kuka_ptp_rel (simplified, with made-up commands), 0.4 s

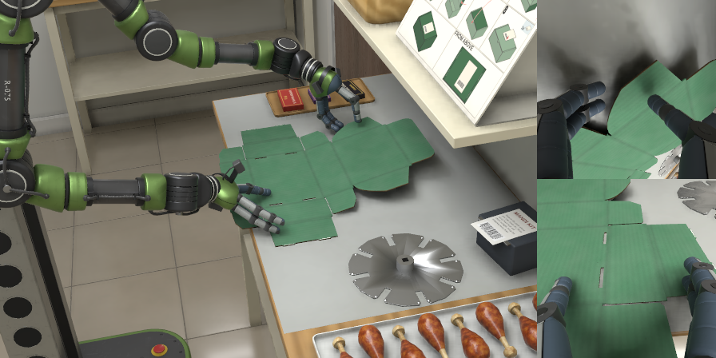R joints -8 -23 97 68 -33 28, 479 -132 19, 86 -5 -51, -2 -100 6, 126, tips 0 -75 145, 12 74 147, -12 74 147. L joints 7 27 49 78 -48 87, 737 160 44, 39 -36 -85, 62 -58 53, 49, tips 0 34 145, 12 -32 146, -12 -33 146. Torso joints 748. Base. Camera 289 -1529 996, 11 84 -54, 98 -18 -7

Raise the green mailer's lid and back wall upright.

R: PTP_REL {A1 -0.02, A2 0.02, A3 0.01, A4 -0.07, A5 0.00, A6 0.08}
L: PTP_REL {A1 -0.09, A2 0.29, A3 -0.74, A4 0.41, A5 0.17, A6 -0.57}
L: GRIP(49.3)
